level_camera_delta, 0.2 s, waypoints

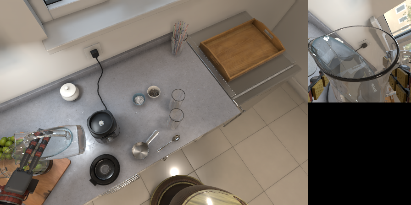R -364 689 144, 10 30 95, 48 -85 22, 105. Camera 964, 3 92 39, 100 -4 0

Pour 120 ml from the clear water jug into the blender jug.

R499496499501500496491
